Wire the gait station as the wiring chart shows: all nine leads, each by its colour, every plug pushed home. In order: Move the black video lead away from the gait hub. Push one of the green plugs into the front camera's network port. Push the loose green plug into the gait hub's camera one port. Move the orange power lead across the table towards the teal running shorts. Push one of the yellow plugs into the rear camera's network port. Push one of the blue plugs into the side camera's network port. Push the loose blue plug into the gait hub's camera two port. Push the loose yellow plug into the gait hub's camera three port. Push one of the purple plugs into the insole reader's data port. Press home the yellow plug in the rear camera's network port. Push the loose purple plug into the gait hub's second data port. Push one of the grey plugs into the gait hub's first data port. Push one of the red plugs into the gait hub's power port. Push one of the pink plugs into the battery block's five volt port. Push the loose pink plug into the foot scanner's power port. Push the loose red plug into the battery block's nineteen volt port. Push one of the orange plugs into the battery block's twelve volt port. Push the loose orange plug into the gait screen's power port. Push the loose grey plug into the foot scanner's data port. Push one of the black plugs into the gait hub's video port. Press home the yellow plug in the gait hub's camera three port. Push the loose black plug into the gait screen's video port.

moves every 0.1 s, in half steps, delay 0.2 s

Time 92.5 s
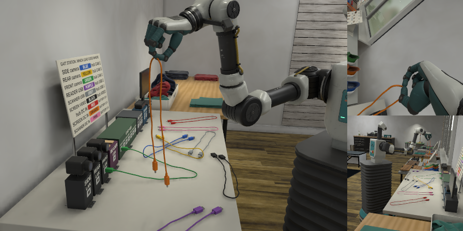C517 R487513430451586487440456433000t518536607i521549607m506545563r490542556l478542551e557552461

B489465459
B488461454
B486457450
B485455447
B484453445
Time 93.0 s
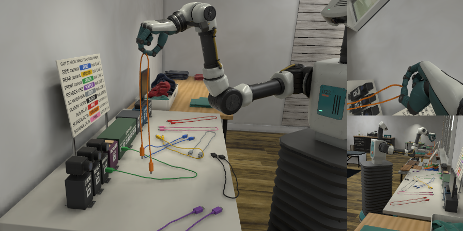C517 R476513477450586495430456443000t518536607i521549607m506545563r490542556l478542551e550552496

B484451442
B483450441
B483449440
B483449440
B483449441
